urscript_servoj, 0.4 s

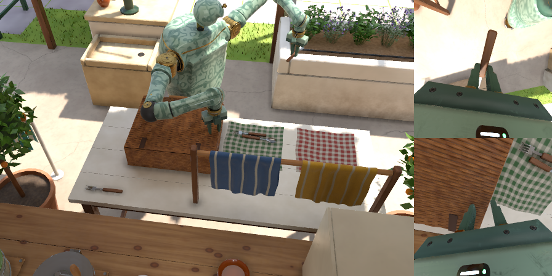R joints 88 61 -68 115 -136 129 33, 438 -293 178, 1 1 -100, 44 90 1, 34. L joints 0 114 7 112 141 -95 -35, 393 438 214, 0 -1 -100, -100 -7 0, 15. Torso joints 310. Base. Camera 1268 -1243 1474, -46 50 -73, 74 68 0
servoj([1.5370, 1.0675, -1.1955, 2.0144, -2.3654, 2.2494, 0.5752]) # right
rq_move(176) # right
servoj([0.0029, 1.9924, 0.1175, 1.9497, 2.4545, -1.6562, -0.6025]) # left
rq_move(220) # left
set_torso([0.310])
set_base([0.000, 0.000, 0.0000])

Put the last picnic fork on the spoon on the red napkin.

servoj([1.4727, 1.2731, -1.1278, 2.0602, -2.3337, 2.2311, 0.7260]) # right
servoj([0.0035, 1.9931, 0.1173, 1.9507, 2.4542, -1.6563, -0.6015]) # left
rq_move(234) # left
set_base([0.000, 0.000, 0.0002])
